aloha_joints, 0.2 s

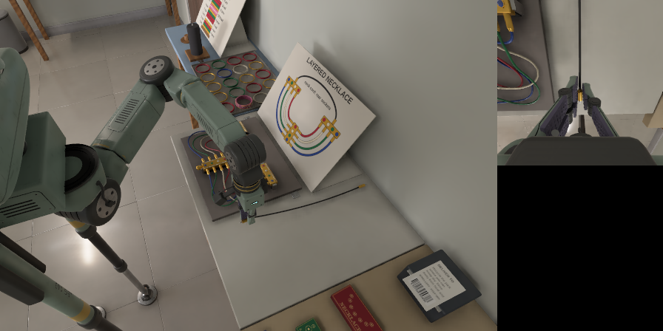R joints -52 103 80 129 74 88 101, 581 -96 876, 1 -3 -100, 3 -100 3, 7. Torso joints 609. Base. Camera 441 -496 1593, 21 61 -77, 94 -35 -2
[-0.915, 1.800, 1.396, 2.249, 1.292, 1.528, 1.755, 0.06, 0.609, 0.000, 0.000, 0.000]

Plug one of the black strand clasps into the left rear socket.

[-0.951, 1.839, 1.233, 2.206, 1.163, 1.586, 1.787, 0.00, 0.609, 0.000, 0.000, 0.000]
